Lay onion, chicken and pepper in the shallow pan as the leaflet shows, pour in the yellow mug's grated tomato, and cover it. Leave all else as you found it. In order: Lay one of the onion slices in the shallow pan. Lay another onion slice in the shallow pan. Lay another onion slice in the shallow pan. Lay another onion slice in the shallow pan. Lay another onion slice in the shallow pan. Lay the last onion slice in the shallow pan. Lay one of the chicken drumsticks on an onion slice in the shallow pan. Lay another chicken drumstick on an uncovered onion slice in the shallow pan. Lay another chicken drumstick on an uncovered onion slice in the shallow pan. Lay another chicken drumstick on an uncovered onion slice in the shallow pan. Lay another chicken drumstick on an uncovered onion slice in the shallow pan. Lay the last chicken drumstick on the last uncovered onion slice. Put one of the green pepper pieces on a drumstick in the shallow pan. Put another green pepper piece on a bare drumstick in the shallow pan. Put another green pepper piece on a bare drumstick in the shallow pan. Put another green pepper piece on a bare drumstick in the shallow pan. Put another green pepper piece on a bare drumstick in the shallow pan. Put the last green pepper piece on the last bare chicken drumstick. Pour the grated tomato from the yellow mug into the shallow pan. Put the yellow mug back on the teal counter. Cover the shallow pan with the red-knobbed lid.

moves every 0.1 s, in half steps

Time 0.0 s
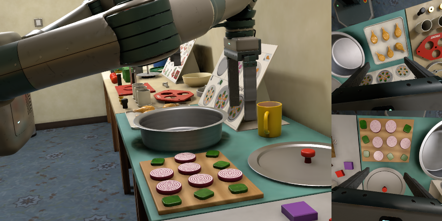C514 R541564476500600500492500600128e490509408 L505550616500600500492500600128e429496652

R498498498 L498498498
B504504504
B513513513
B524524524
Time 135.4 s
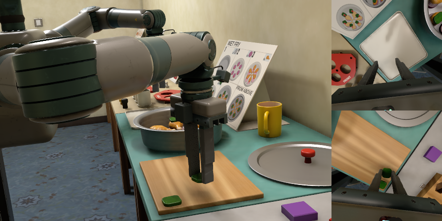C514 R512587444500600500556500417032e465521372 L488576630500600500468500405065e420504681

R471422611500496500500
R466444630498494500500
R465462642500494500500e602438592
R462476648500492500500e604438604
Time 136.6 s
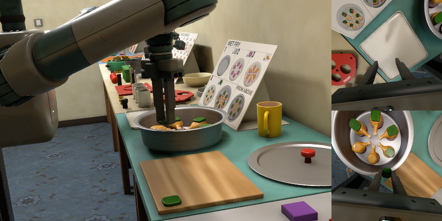C514 R494578517500600499565499424032e508496432 L488576630500600500468500405065e420504681

R467544627e544518642
R476556593504498501500e532530608
R486558554
R495548521
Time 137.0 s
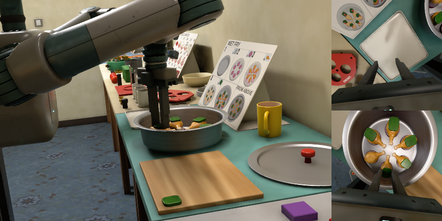C514 R490587532500600499566499425032e513498452 L488576630500600500468500405065e420504681

R497534506
R500518500
hold
hold
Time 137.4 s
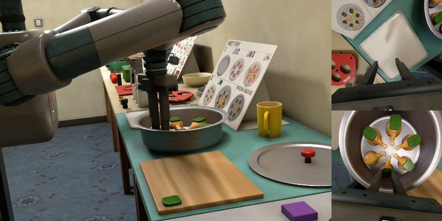C514 R490590532500600500566500425032e515502454 L488576630500600500468500405065e420504681

R498500498
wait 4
R499500496
hold
hold
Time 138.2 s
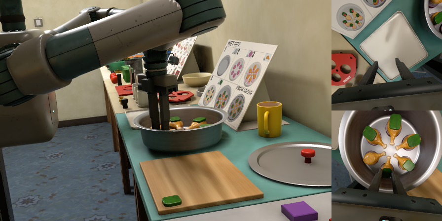C514 R490590532500600500566500425032e515502453 L488576630500600500468500405065e420504681

hold
R498500498500500500519
hold
hold
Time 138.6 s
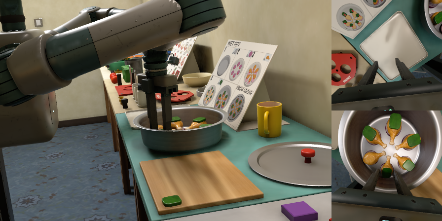C514 R490590532500600500566500425051e515502453 L488576630500600500468500405065e420504681

hold
R498494498
R499476496
R499456490
R502436460500502498500
